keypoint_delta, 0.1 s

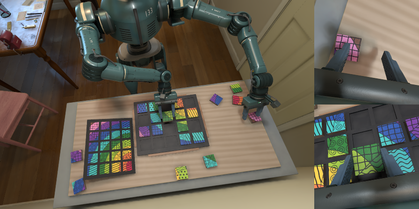R 22 745 272, 8 73 -68, -99 -1 -13, 53. L 456 756 267, 12 88 -45, -97 1 -24, 63. Base. Camera 820, -4 91 41, 100 4 0

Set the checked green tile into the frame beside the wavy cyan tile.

R504512511494499499504500501 L528511509505495488504494491 B500500500
